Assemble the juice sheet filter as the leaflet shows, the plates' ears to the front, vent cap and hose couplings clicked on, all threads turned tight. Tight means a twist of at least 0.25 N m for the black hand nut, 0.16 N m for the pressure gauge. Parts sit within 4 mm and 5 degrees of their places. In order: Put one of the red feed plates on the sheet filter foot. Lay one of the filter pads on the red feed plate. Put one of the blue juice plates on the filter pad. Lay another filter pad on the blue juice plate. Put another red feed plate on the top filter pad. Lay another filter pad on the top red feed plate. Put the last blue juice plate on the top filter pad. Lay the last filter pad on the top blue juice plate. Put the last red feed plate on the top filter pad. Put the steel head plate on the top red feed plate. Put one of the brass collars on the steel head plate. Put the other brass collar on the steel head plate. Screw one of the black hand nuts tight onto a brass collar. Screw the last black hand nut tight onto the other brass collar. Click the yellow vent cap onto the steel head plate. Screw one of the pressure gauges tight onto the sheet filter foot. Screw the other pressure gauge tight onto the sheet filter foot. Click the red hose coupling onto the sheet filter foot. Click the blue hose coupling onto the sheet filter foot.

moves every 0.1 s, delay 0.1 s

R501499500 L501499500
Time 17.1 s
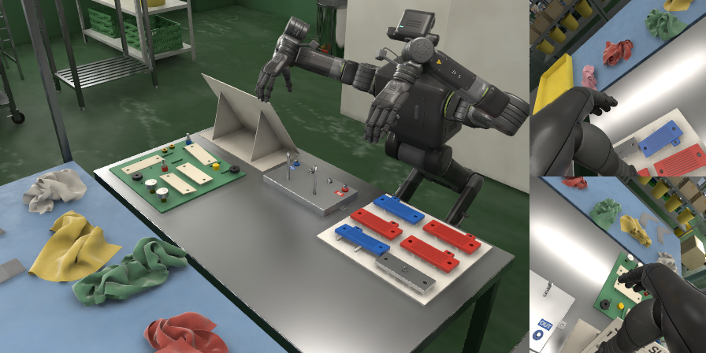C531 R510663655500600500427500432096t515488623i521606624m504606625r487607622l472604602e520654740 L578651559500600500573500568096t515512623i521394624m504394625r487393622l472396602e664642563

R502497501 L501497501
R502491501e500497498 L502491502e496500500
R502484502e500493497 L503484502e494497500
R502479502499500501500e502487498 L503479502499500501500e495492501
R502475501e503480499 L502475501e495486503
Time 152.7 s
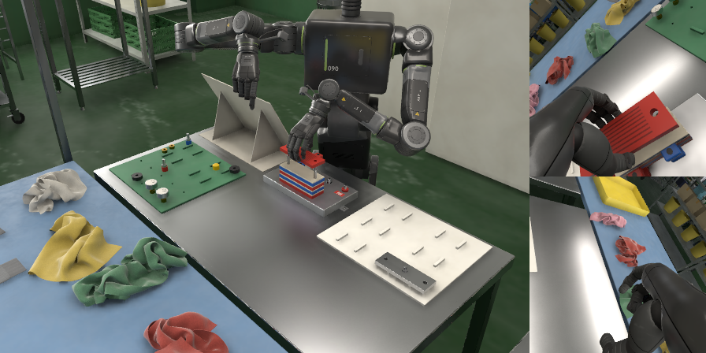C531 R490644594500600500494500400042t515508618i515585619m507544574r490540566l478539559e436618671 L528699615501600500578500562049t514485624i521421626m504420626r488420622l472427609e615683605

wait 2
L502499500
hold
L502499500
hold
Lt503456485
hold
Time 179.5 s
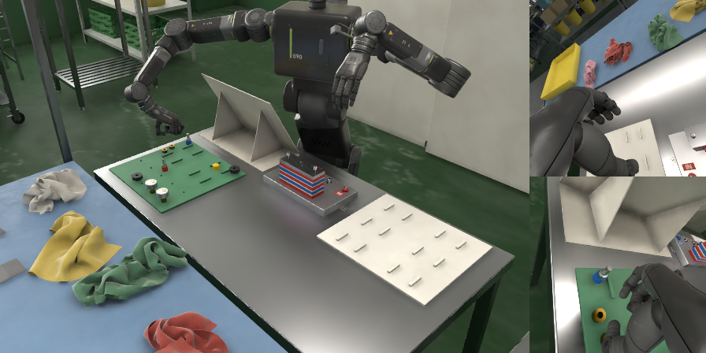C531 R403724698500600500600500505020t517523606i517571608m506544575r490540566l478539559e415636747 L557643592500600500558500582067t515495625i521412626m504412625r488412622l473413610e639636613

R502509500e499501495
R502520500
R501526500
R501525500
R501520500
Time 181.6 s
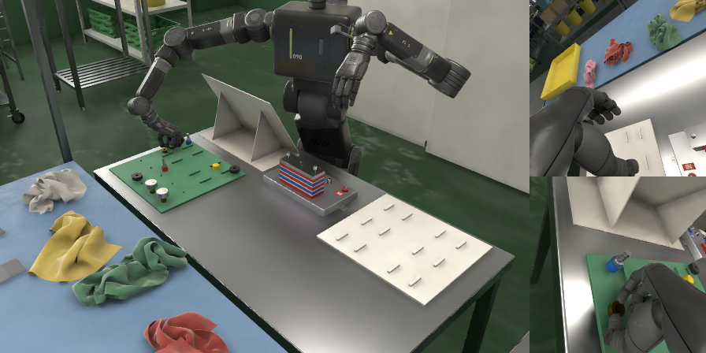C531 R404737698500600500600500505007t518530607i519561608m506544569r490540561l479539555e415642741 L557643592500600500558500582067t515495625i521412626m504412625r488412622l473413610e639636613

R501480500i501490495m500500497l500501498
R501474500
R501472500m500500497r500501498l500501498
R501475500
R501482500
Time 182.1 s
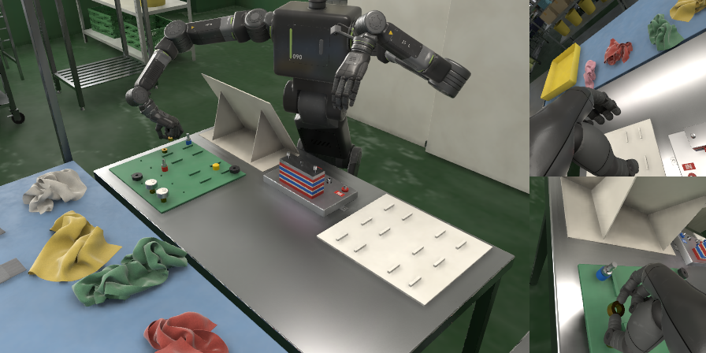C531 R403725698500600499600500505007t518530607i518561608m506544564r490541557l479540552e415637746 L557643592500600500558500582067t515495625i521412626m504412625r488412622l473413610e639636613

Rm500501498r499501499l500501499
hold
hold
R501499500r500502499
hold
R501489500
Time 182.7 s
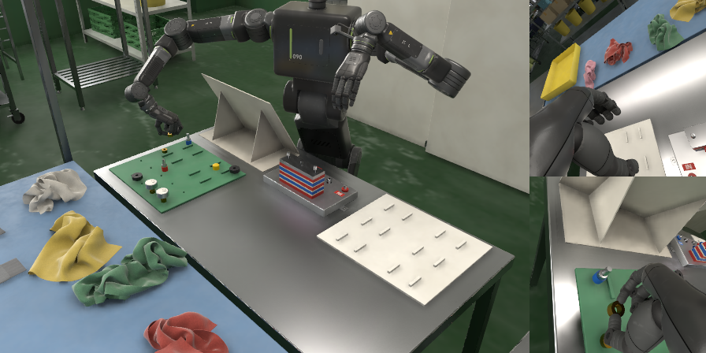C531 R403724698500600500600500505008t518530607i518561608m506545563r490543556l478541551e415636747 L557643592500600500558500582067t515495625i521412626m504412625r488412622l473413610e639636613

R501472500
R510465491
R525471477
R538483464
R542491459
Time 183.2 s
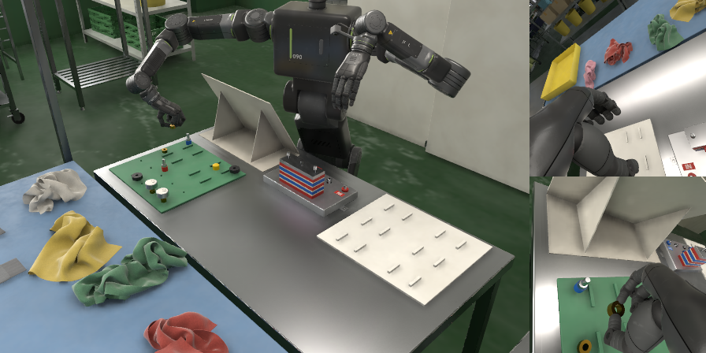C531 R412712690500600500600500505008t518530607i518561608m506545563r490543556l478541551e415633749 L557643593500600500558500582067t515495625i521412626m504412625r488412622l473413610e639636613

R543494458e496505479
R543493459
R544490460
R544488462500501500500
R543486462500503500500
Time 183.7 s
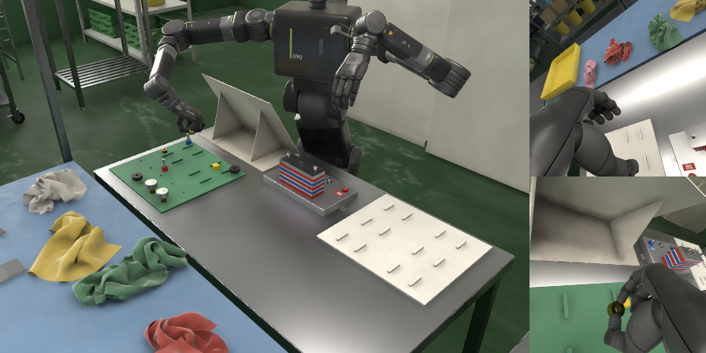C531 R436707667499600500600500504008t518530607i518561608m506545563r490543556l478541551e413637736 L557643592500600500558500582067t515495625i521412626m504412625r488412622l473413610e639636613

R542484462500506500500
R543482462499507499500e500503472
R543480463499508499500e501501469
R542480465500508500500e502500469
R544479465500508500500e504501465
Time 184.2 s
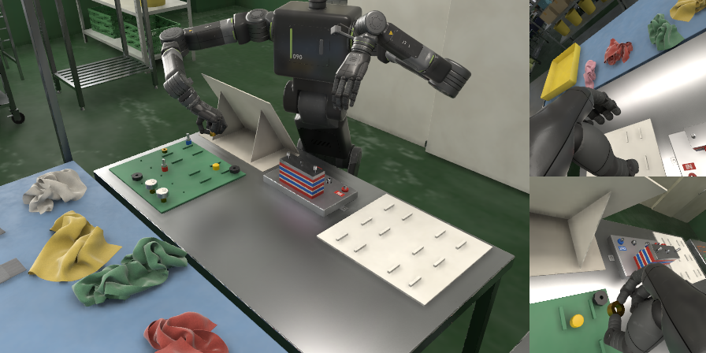C531 R456699649500600501600500492008t518530607i518561608m506545563r490543556l478541551e413638721 L557643592500600500558500582067t515495625i521412626m504412625r488412622l473413610e639636613

R545481465499508500500e505501466
R545483467499509499500e507500465
R546485468499509499500
R548488469500508500500
R550491470500508500500
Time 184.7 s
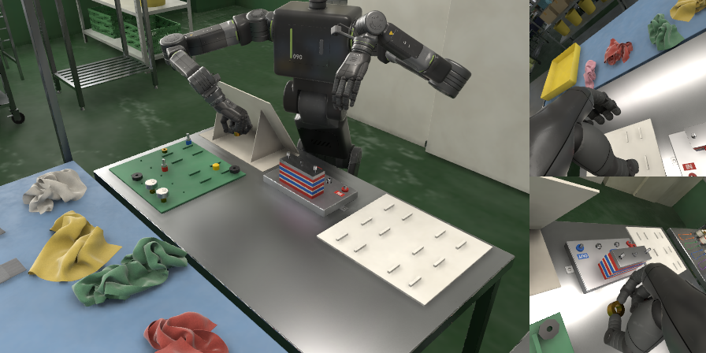C531 R482691630500600501597500476008t518530607i518561608m506545563r490543556l478541551e418639701 L557643592500600500558500582067t515495625i521412626m504412625r488412622l473413610e639636613

R550493471499508500500e518499459
R552496472499507500500e522497457
R552498473499505500500
R553501475
R552503476
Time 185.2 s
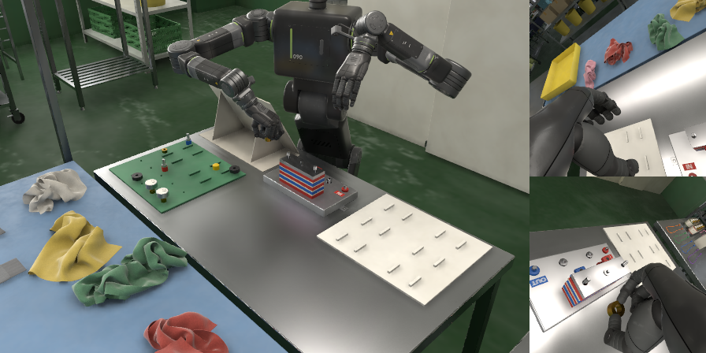C531 R506690617500600501595501468008t518530607i518561608m506545563r490543556l478541551e430639679 L558643592500600500558500582067t515495625i521412626m504412625r488412622l473413610e639636613

R552506476e537504461
R552508477e539502464
R549511478
R545514480
R535518485
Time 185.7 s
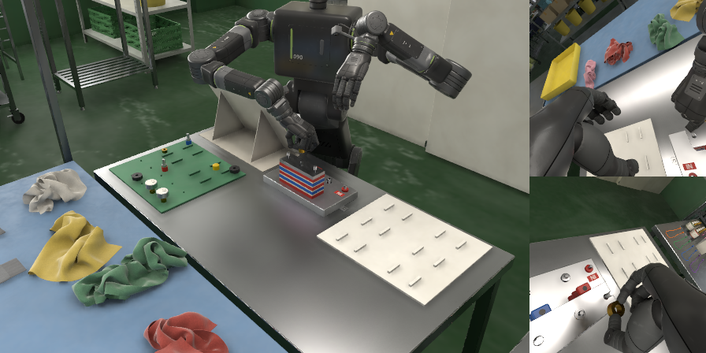C531 R533695605499600501595501468008t518530607i518561608m506545563r490543556l478541551e451642661 L558643592500600500558500582067t515495625i521412626m504412625r488412622l473413610e639636613

R523520491
R511517495
R504508499
R500502501
hold
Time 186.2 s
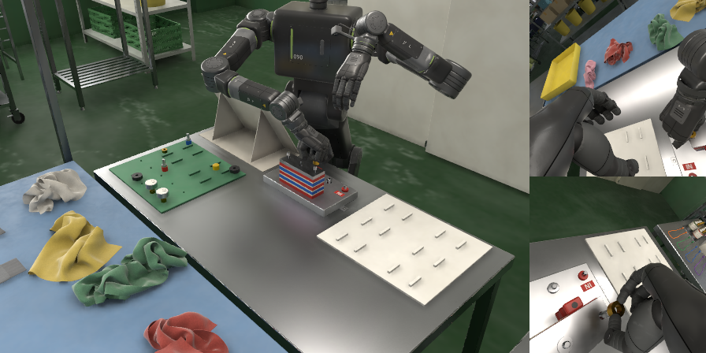C531 R540702601500600500595500468008t518530607i518561608m506545563r490543556l478541551e458646658 L557643592500600500558500582067t515495625i521412626m504412625r488412622l473413610e638636613

hold
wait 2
R499499502
R498499503
hold
hold
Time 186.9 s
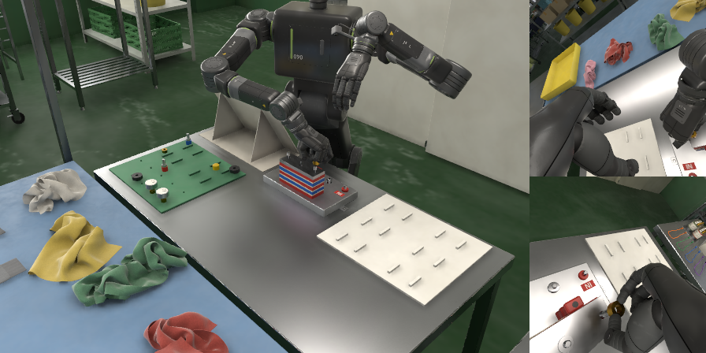C531 R539702602500600500595500468008t518530607i518561608m506545563r490543556l478541551e457646658 L558643592500600500558500582067t515495625i521412626m504412625r488412622l473413610e639636613

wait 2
R500500501
R500503501
R500504502
R499504502
R499504502
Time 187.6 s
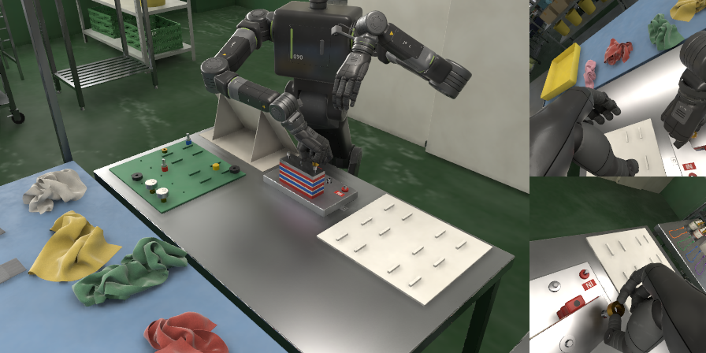C531 R539704602500600500595500468008t518530607i518561608m506545563r490543556l478541551e458647659 L558643592500600500558500582067t515495625i521412626m504412625r488412622l473413610e639636613

R499505501
R500504501
R500504501
R500504501
R499504501
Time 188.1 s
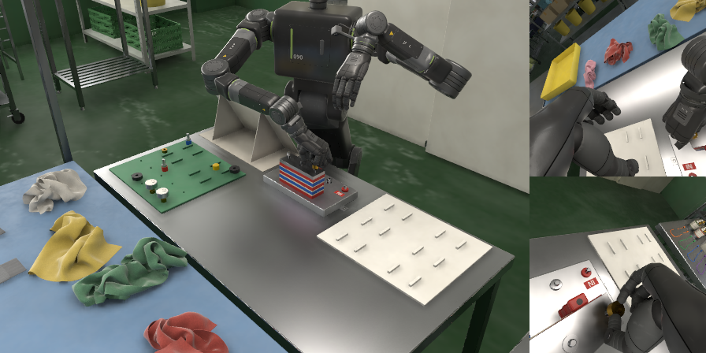C531 R539707602500600500595500468008t518530607i518561608m506545563r490543556l478541551e458649659 L558643592500600500558500582067t515495625i521412626m504412625r488412622l473413610e639636613

R499504502
R500504502
R500504501
R500504501e502500499
Re501499499
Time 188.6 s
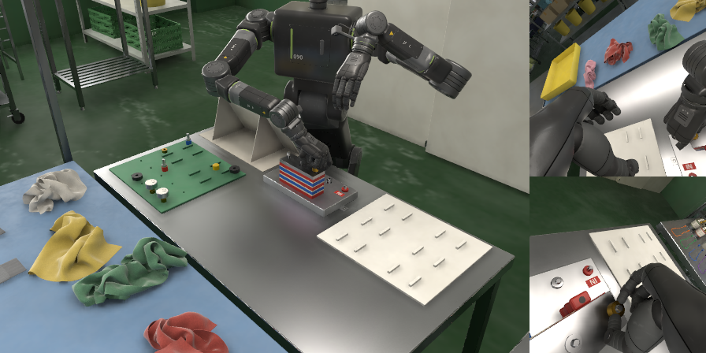C531 R539709602500600500595500468008t518530607i518561608m506545563r490543556l478541551e459650659 L558643592500600500558500582067t515495625i521412626m504412625r488412622l473413610e639636613

hold
hold
Rt500503498i501495497
Rt499500500i500499500
Rt500499500i500501500
Rt500498500i500502500
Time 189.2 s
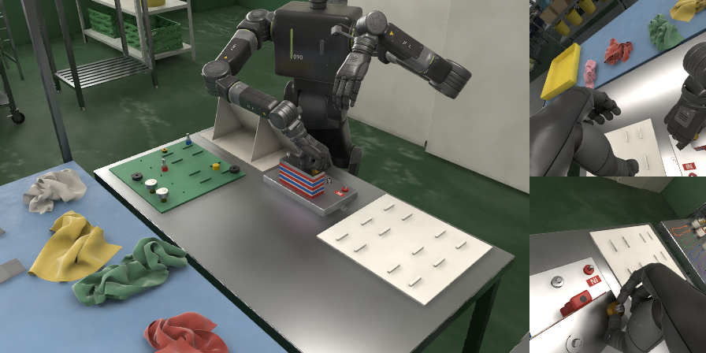C531 R539710602500600500595500468008t517530607i518562609m506545563r490543556l478541551e459650659 L558643592500600500558500582067t515495625i521412626m504412625r488412622l473413610e639636613

Rt500497500i500502499
Rt500497500i500502500
Rt499495500i499506500m500499504r500498503l500500502
Rt499497500i499505500m500499506r500497504l500499503
Rt500499499m500500506r500498506l501498506
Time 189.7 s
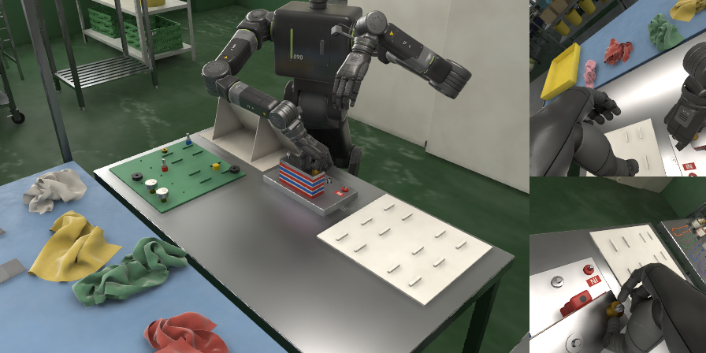C531 R539710602500600500595500468016t517525607i517567608m506544565r490542558l478541552e459650659 L558643592500600500558500582067t515495625i521412626m504412625r488412622l473413610e639636613

Rm500500506
R499490502m500500505l500500503
R499473502m500499504r500500502l500500502
R498458502r500500502l500500502
R495451504500498500500m500500501r500500502e492474497
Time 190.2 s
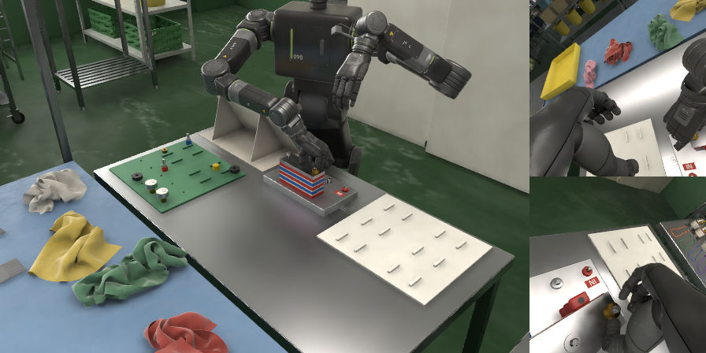C531 R539703602500600500595500468017t517525606i517569608m506543573r490540563l478540558e457645658 L558643592500600500558500582067t515495625i521412626m504412625r488412622l473413610e639636613

R484461511500496500500t500498500i500502499r500500502e483478504
R467479521500494500500l501500501e470490516
R454497529501493500500e461502527
R450504532501492500500i500501500e461507532
R450506533500492500500e463505534
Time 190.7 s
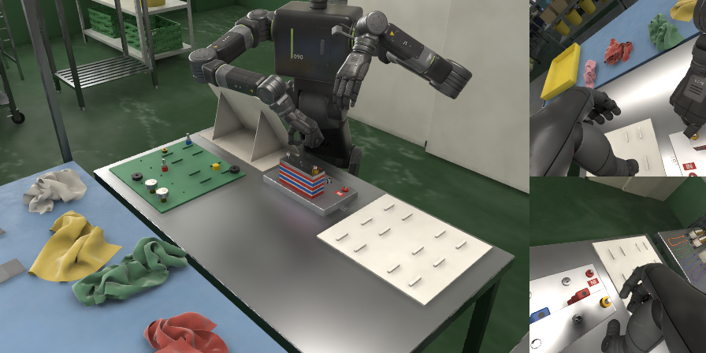C531 R525691611500600500597500476020t517523606i517571607m506544574r490540566l479539560e441641668 L558643592500600500558500582067t515495625i521412626m504412625r488412622l473413610e638636613

R451507532500492500500e466503535
R451508532501492500500
R452507531501492500500
R451507531501492500500
R451508532501492500500
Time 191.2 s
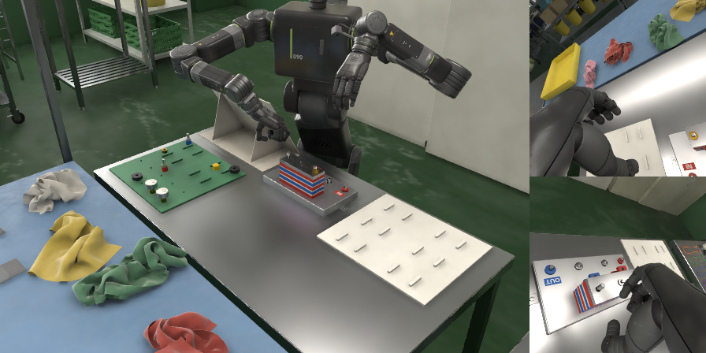C531 R500695626500600500600500490020t517523606i517571607m506544574r490540566l479539560e425643688 L558643592500600500558500582067t515495625i521412626m504412625r488412622l473413610e639636613

R451508532501492500500e479498540
R451508532500492500500e482495539
R450508531500492500500
R451508531501492500500
R452508531501493501500
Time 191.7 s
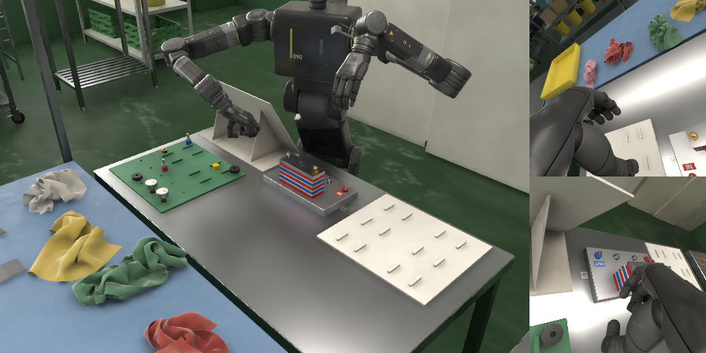C531 R474699642501600499600499504020t517523606i517571607m506544574r490540566l479539560e416642708 L557643592500600500558500582067t515495625i521412626m504412625r488412622l473413610e639636613

R452508531500493501500
R452508531500492501500
R451508531501492500500e495492528
R451509531501492500500e496491526
R452510530500492500500
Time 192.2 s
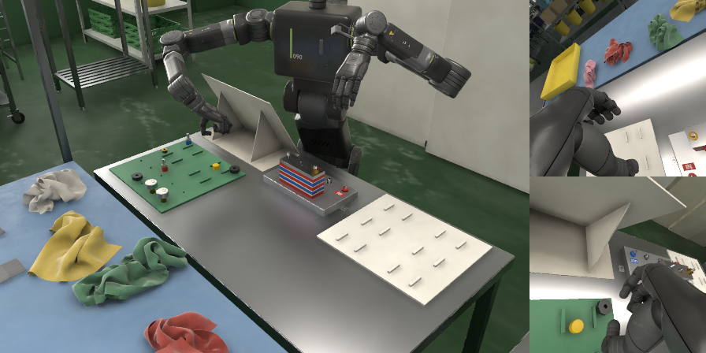C531 R449703658501600500598499518020t517523606i517571607m506544574r490540566l479539560e413639724 L557643592500600500558500582067t515495625i521412626m504412625r488412622l473413610e639636613

R453511531500492501500
R452510531501492501500
R452511530501492501500
R453512530500492501500
R453514530500493501500
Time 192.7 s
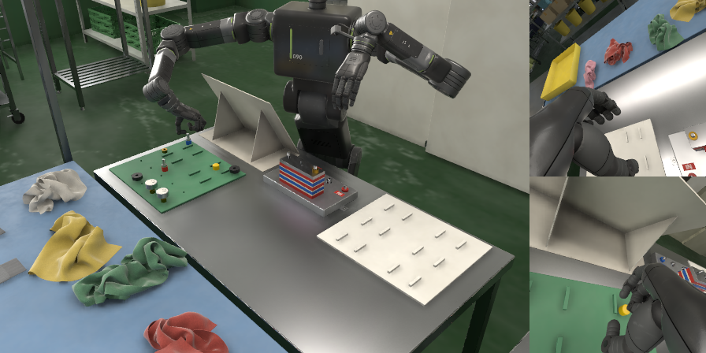C531 R424709673500600500595500531020t517523606i517571607m506544574r490540566l479539560e413638734 L557643592500600500558500582067t515495625i521412626m504412625r488412622l473413610e639636613

R453515530500494500500
R457516527500496500500e500500500
R460518525501498501500
R469519519
R479521514
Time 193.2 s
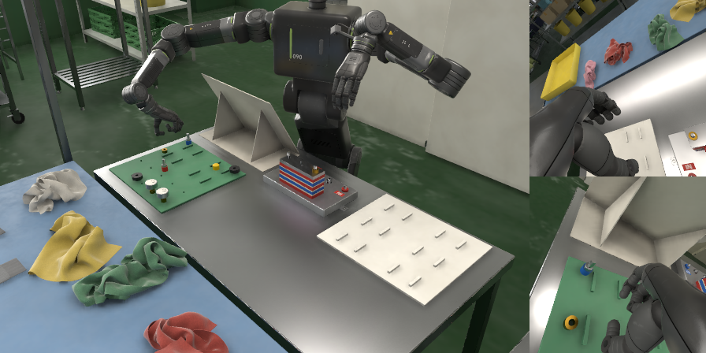C531 R400719688501600500592499538020t517523606i517571607m506544574r490540566l479539560e413639734 L557643592500600500558500582067t515495625i521412626m504412625r488412622l473413610e639636613

R489516508
R496507503
hold
R501499500
hold
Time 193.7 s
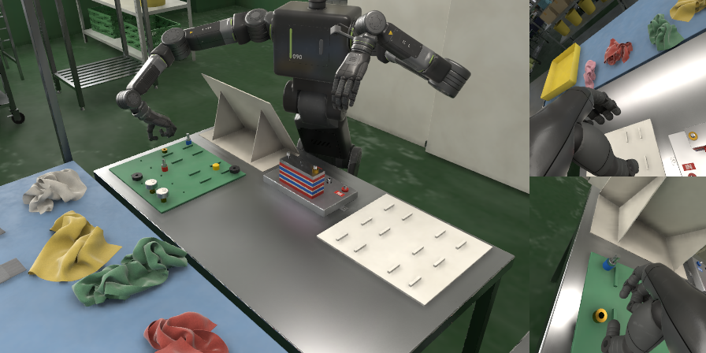C531 R397724690500600500592500538020t517523606i517571607m506544574r490540566l479539560e414641732 L557643592500600500558500582067t515495625i521412626m504412625r488412622l473413610e639636613

hold
hold
R502499499
hold
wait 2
R502509500
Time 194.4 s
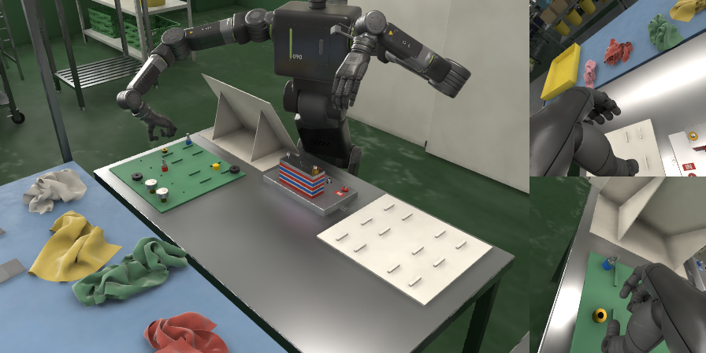C531 R397724690500600500592500538020t517523606i517571607m506544574r490540566l479539560e414641732 L557643592500600500558500582067t515495625i521412626m504412625r488412622l473413610e639636613

R502520500
R501526500
R500525500
R501520500
R501514500
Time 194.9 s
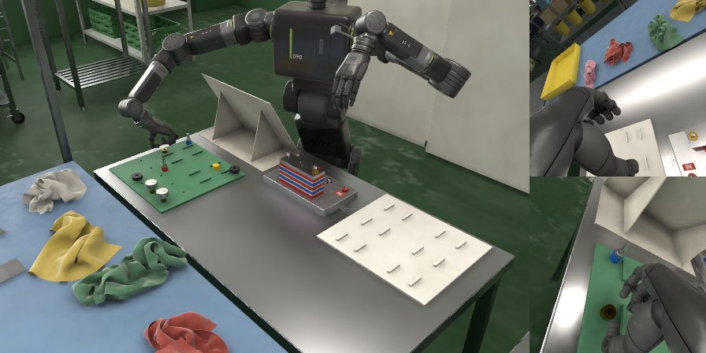C531 R398735690500600500592500538020t517523606i517571607m506544574r490540566l479539560e415648727 L557643592500600500558500582067t515495625i521412626m504412625r488412622l473413610e639636613

R501507501
hold
hold
Rt500503500i500498500
Rt500508500i501492500
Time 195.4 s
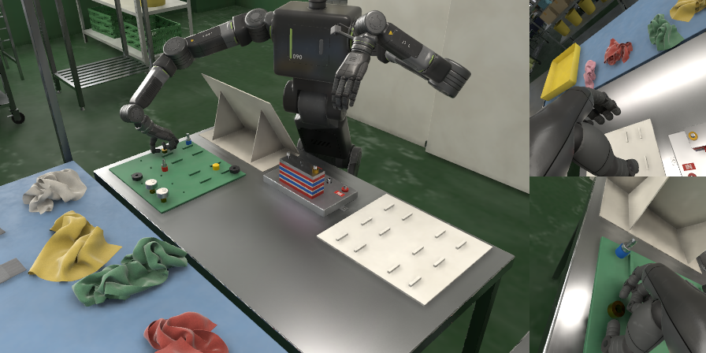C531 R398738690500600500592500538018t517524606i517570607m506544574r490540566l479539560e415649727 L557643592500600500558500582067t515495625i521412626m504412625r488412622l473413610e639636613

Rt500511500i501488500
Rt500509500i501489500
Rt500504500i500500499
Rt500497499i500498498l500500499
Rt500500497i501495496m500500497r500500497l500500497
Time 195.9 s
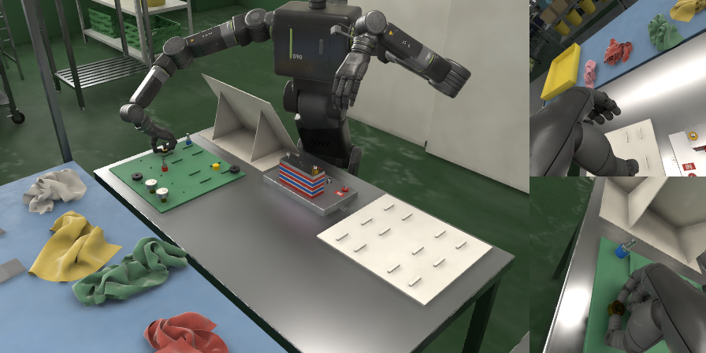C531 R398738690500600500592500538009t517530607i518564608m506544574r490540566l479539559e415649727 L557643592500600500558500582067t515495625i521412626m504412625r488412622l473413610e639636613

R501499500t501503496i502492496
Rt501505497i501494497m500500497r500500497l501500497
Rt501507498i501492498m500500497r500500497l501500498
R501497500m500500497l501500498
R501492500i502491497m500500497r500500497l500500498
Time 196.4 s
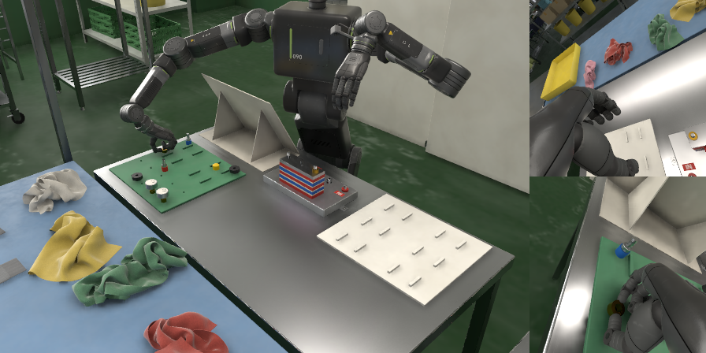C531 R398737690500600500592500538008t518530606i518562608m507544569r490540561l479540555e415649727 L557643592500600500558500582067t515495625i521412626m504412625r488412622l473413610e639636613

R500485500t500507497i502491496m500500497l500500498
R500477500m500500497r500501497l500500498
R501472500
R501473501m500500497r500501498l500501498e496484509
R501478500
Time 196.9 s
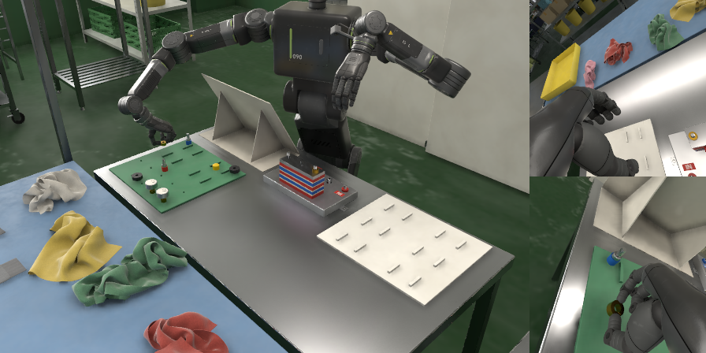C531 R398727690500600500592500538007t518530606i518562608m507544565r490541558l479540552e414643731 L557643592500600500558500582067t515495625i521412626m504412625r488412622l473413610e639636613

R501487500
Rm500501499r499501499l500501499
hold
R501499500
hold
R501489500
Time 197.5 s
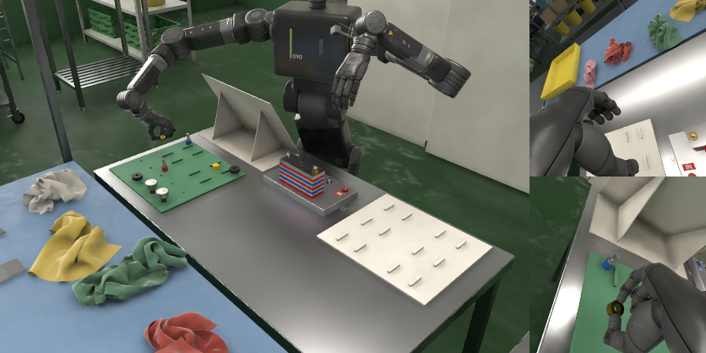C531 R398724690500600500592500538008t518530606i518562608m507545562r490542556l478541551e414641732 L557643592500600500558500582067t515495625i521412626m504412625r488412622l473413610e639636613

R501473500
R510464494
R526468483
R539475473
R545481468
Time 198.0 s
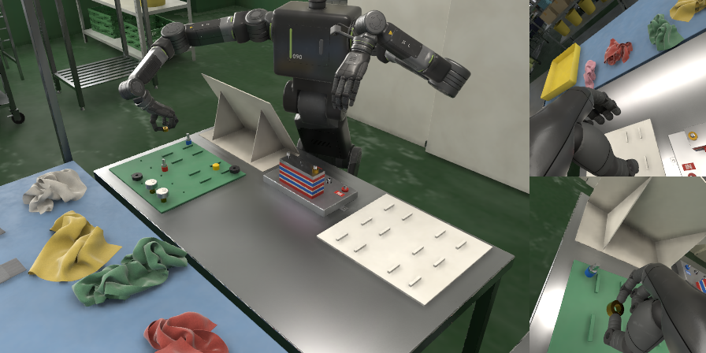C531 R409709682499600500592500538008t518530606i518562608m507545562r490542556l478541551e413636736 L557643592500600500558500582067t515495625i521412626m504412625r488412622l473413610e639636613

R547485467
R547486468500501499500e499500484
R547487468e499499480
R547487469
R548487469
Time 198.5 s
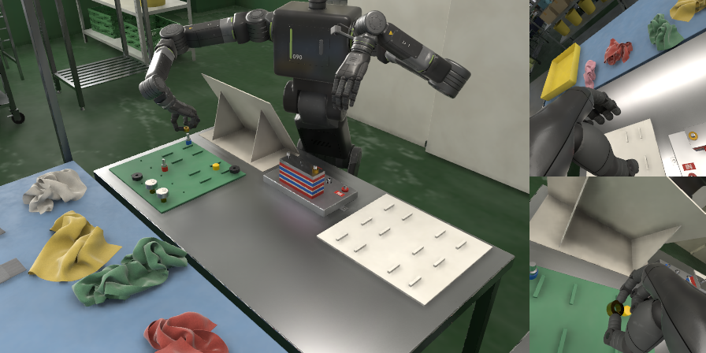C531 R430703667500600501593500538008t518530606i518562608m507545562r490542556l478541551e413637727 L557643592500600500558500582067t515495625i521412626m504412625r488412622l473413610e639636613

R548487471
R550488473499501500500
R550488474
R552488475e506502469
R552487478500501499500
